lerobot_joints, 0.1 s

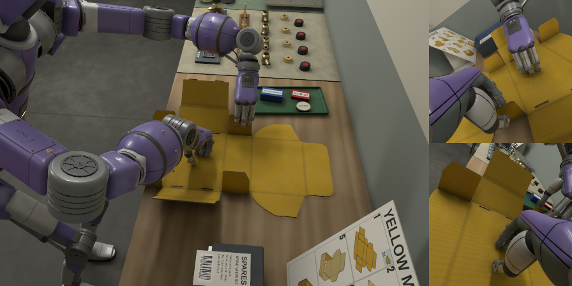R joints 118 35 -108 102 84 -34 -1, 493 0 17, 0 1 -100, 35 94 1, 23, tips 12 30 124, 21 68 125, 4 68 125, -12 69 122. L joints 101 30 -65 54 108 -77 -69, 609 123 62, -5 -10 -99, -7 99 -10, 19, tips 15 -32 123, 21 -64 125, 4 -67 124, -12 -66 122. Torso joints 367. Base. Camera 603 -723 813, -5 70 -71, 100 9 1
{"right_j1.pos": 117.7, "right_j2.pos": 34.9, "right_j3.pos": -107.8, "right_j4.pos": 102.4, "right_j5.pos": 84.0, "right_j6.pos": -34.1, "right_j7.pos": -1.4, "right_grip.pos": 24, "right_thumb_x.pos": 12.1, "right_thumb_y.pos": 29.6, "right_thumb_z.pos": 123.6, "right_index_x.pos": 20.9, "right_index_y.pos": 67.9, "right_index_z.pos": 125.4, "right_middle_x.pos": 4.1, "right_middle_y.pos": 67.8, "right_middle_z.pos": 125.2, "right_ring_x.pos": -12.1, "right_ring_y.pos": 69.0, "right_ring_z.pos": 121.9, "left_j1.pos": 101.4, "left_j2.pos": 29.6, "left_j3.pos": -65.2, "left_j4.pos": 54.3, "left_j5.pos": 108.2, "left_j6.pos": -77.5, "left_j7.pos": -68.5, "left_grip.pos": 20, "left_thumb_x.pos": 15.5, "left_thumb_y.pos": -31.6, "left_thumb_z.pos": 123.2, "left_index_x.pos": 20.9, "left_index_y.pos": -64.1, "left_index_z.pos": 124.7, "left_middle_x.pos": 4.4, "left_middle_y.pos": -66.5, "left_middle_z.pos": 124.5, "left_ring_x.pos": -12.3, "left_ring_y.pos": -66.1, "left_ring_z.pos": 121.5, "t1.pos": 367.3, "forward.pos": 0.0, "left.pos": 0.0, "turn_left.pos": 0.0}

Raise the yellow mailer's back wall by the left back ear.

{"right_j1.pos": 116.2, "right_j2.pos": 34.4, "right_j3.pos": -108.9, "right_j4.pos": 101.1, "right_j5.pos": 83.0, "right_j6.pos": -33.5, "right_j7.pos": -1.9, "right_grip.pos": 18, "right_thumb_x.pos": 11.6, "right_thumb_y.pos": 37.1, "right_thumb_z.pos": 122.1, "right_index_x.pos": 21.4, "right_index_y.pos": 70.0, "right_index_z.pos": 126.5, "right_middle_x.pos": 4.4, "right_middle_y.pos": 68.3, "right_middle_z.pos": 125.7, "right_ring_x.pos": -12.1, "right_ring_y.pos": 68.9, "right_ring_z.pos": 122.0, "left_j1.pos": 101.2, "left_j2.pos": 29.1, "left_j3.pos": -65.2, "left_j4.pos": 53.3, "left_j5.pos": 108.0, "left_j6.pos": -77.3, "left_j7.pos": -69.2, "left_grip.pos": 19, "left_thumb_x.pos": 15.5, "left_thumb_y.pos": -33.4, "left_thumb_z.pos": 122.5, "left_index_x.pos": 20.9, "left_index_y.pos": -63.2, "left_index_z.pos": 124.6, "left_middle_x.pos": 4.4, "left_middle_y.pos": -66.4, "left_middle_z.pos": 124.5, "left_ring_x.pos": -12.3, "left_ring_y.pos": -66.0, "left_ring_z.pos": 121.5, "t1.pos": 366.8, "forward.pos": -0.1, "left.pos": 0.0, "turn_left.pos": 0.0}
